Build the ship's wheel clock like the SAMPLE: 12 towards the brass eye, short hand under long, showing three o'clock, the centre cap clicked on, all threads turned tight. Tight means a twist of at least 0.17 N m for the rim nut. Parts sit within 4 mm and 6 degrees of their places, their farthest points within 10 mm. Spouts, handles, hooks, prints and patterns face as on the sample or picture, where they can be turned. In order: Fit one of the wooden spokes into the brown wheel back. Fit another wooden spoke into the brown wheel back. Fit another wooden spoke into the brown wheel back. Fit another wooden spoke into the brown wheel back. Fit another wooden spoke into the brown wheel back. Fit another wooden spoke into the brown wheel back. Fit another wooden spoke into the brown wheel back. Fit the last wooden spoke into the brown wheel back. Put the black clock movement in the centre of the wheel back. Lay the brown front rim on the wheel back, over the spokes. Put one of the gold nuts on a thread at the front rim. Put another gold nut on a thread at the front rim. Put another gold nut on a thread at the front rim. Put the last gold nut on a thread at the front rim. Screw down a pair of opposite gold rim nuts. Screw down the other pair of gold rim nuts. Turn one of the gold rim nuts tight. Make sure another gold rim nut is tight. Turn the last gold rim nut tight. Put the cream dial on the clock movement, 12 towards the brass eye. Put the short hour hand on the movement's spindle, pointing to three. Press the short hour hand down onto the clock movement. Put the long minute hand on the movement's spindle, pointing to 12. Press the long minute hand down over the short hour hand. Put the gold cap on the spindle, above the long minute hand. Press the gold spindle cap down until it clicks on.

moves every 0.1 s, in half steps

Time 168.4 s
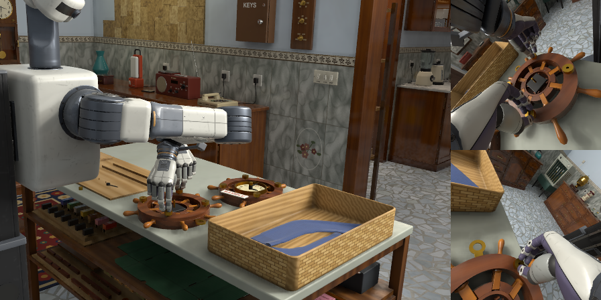C515 R461632595500600500489500401007t515536624i524557625m506558625r490540566l479539559e508562559 L465632645501600499460501592007t515464625i523442626m507442625r490460566l479461560e380570674

R503514500500562500500 L503514500501562498500
R504512501500596500500i500501501e528518443 L503512500502596501500
R503510503500610500500e535514425 L503512500502610501500
R503510503502612501500i500503502e535512415 L502510501502612501500m500496502
R503510503502612501500i500504502e533514405 L502510501502614501500m500495503
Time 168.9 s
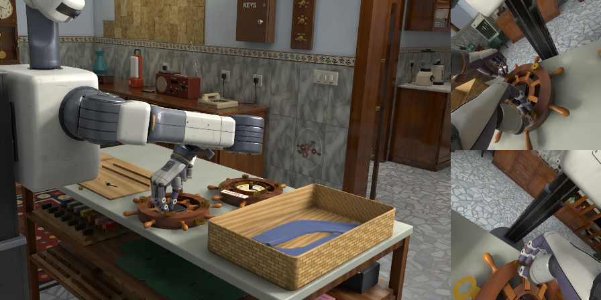C515 R462632594500600500420500440006t515535625i523555625m506558625r490540566l479539559e514565546 L466632645502600500539499592006t516465625i523443625m506445624r490460566l479461560e398570666

R504512501502612501500i501505502e529508400 L503510500500612503500m500494503
R504512501500614500500i501506502e524504396 L503510500502614501500
R504512501500612500500t501502500i501507502e520500395 L501510498502612501500t499500500i501500500m500493503
R504512501500612500500t500501500e514498400 L501510498502612501500t498500500m500492503
R503510500502588501500i501508502m500499500e509492422 L501510498500590503500
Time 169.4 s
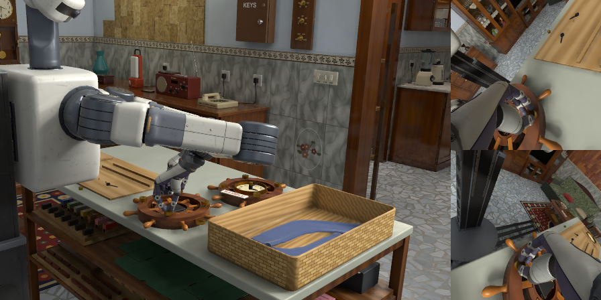C515 R462632595501600500404501528006t515536625i523555625m506559626r490540566l479539559e520564523 L466632645502600500597498524006t516464624i524442625m506445624r490460566l479461560e413566656

R503510500500550503500i502509502 L500510500500552503500m501491504
Ri501506502m500497499
Ri500498500 Lm501491504
R502508501500502500500t501499500i499495499 Li499500500
Rm500496499 Lm501491505
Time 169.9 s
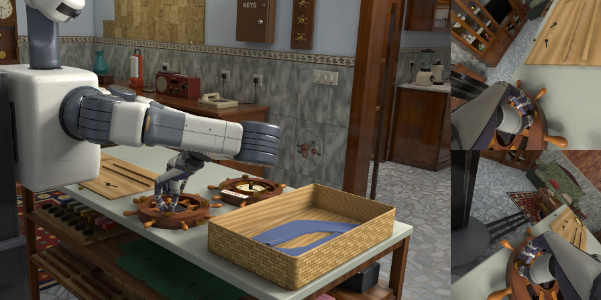C515 R462632595500600500408500540009t514536624i524560626m506560626r490540566l479539559e521563518 L466632645501600500599499511006t515464624i524442625m506444624r490460566l479461560e415564655

Rm500496498
R503506500 L500508500m501490505
R503498500t501500500i500499499m500496498 L500500500
R503488500499494502500m500495498 L499490502500496500500t500501500m501489505
R503488500500460500500t502500500 L499490502500460500500
R500492500500422500500t501500500 L500496500500420500500t501500500m500499500e479508516
